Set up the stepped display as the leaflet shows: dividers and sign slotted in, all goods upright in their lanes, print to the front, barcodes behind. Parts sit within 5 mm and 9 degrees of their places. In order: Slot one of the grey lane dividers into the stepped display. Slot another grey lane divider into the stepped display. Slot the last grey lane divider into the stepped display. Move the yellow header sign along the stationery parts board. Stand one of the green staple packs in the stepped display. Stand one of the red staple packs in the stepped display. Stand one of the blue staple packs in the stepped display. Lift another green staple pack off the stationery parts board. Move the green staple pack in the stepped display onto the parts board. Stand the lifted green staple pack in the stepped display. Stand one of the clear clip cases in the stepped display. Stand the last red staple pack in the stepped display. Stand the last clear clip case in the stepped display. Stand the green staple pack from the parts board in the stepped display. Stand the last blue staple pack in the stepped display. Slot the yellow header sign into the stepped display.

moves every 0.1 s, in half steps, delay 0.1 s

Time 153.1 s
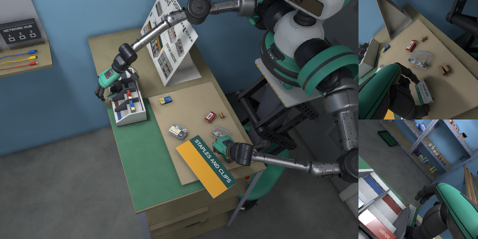C555 R431751460496600505413499450059t515510625i524584626m506583626r490540566l479539559e522679513 L551757391500600500538500407031t516485624i515423625m507455563r489457556l478458551e638696350

Rt501500499
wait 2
Rt500506501i500496500m500495500
Rt500506501
Ri500496500m500495500
Rt500504500i500495500m500497500
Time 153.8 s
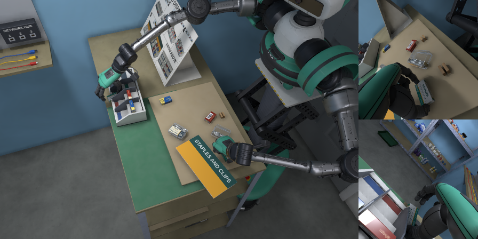C555 R431751460496600505413499450052t515513625i524581626m506580626r490540566l479539559e522679513 L551757391500600500538500407031t516485624i515423625m507455563r489457556l478458551e638696350

Ri500498499m500498499
Rt500508499i499496499m500495499r500501498l500500498
Rt501513498i499494499m500493498r500500497l500500497
Rt501512498r500500497
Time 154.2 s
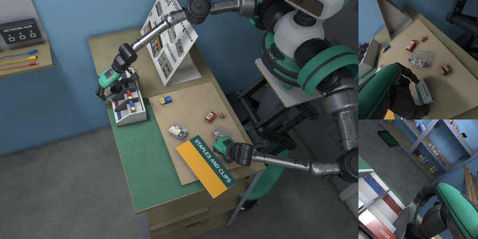C555 R431751460496600505413499450044t515517624i524577625m506576625r490540565l479539559e522679513 L551757391500600500538500407031t516485624i515423625m507455563r489457556l478458551e638696350

Rt499495501i501502501m500503501r500500502l500500502
Rt499491501r500500502l500500502
Rm500505501r500500502
Rt500496500i500501500r500500501l500500501
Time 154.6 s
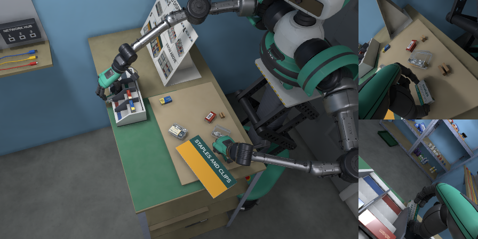C555 R431751460495600505413499450040t515520624i524576626m506575625r490540565l479539559e522679513 L551757391500600500538500407031t516485624i515423625m507455563r489457556l478458551e638696350

Rt501500500
R501498502
R501496502t500501500
R500492500
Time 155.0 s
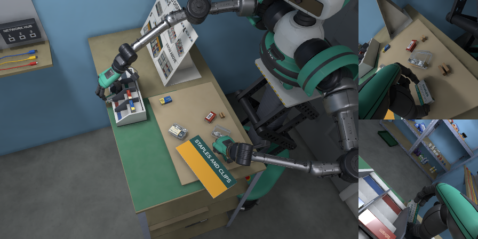C555 R431751460495600505413499450045t515517624i524577626m506576625r490540566l479539560e522678514 L551757391500600500538500407031t516485624i515423625m507455563r489457556l478458551e638696350

R501494496493502498500 Lt500486498
R500496494487502498500
R499500496489502498500
hold
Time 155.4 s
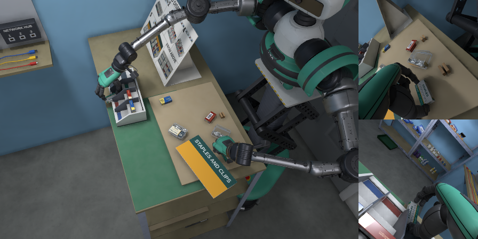C555 R431750459496600499413497451044t515517624i524577626m506577625r490540566l479539560e522678515 L551757391500600500538500407031t516485624i515423625m507455563r489457556l478458551e638696350

hold
R502498499
hold
hold
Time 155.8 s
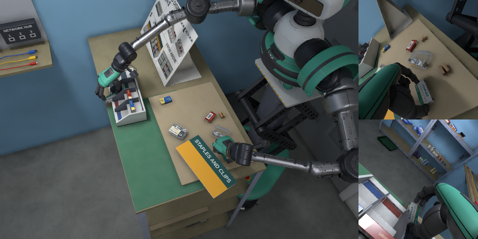C555 R431750459497600499412497452044t515517624i524577626m506577625r490540566l479539560e522679515 L551757391500600500538500407031t515485624i515423625m507455563r489457556l478458551e638696350

hold
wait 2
Re501488491
Re501480485
hold
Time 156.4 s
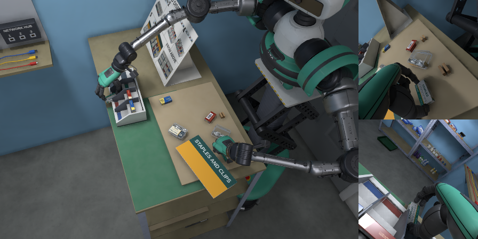C555 R431750459497600498412497452044t515517624i524577626m506577625r490540566l479539560e522678515 L551757391500600500538500407031t515485624i515423625m507455563r489457556l478458551e638696350

Re502490489
hold
hold
hold
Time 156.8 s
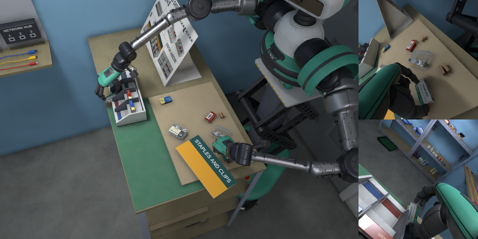C555 R431750459497600498412496452044t515517624i524577626m506577625r490540566l479539560e522675512 L551757391500600500538500407031t515485624i515423625m507455563r489457556l478458551e638696350

hold
Rt500497500i500503500m500503500
Rt500492500i500508500m500508500
Rt500492500i500508500m500508500
hold
